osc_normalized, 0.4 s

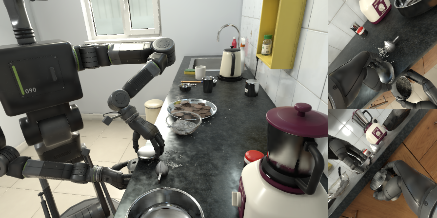R 363 221 854, 3 100 -9, 100 -3 0, 68, tips 15 6 124, 21 88 125, 4 89 125, -12 89 121, -28 89 109. L 398 253 933, -1 0 -100, -84 -54 1, 72, tips 14 -2 124, 22 -89 125, 4 -89 125, -13 -82 121, -28 -84 109. Camera 980 -40 1410, -76 50 -42, 57 82 -6

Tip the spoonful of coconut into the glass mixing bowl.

[0.000, 0.000, 0.000, 0.000, 0.000, 0.000, -0.10, 0.000, 0.000, 0.000, 0.000, 0.000, 0.000, 0.000, 0.000, 0.000, 0.000, 0.000, 0.000, 0.000, 0.000, 0.000, 0.344, 0.332, -0.001, 0.009, 0.004, 0.000, -0.19, 0.000, 0.000, 0.000, 0.000, 0.000, 0.000, 0.000, 0.000, 0.000, 0.000, 0.000, 0.000, 0.000, 0.000, 0.000]
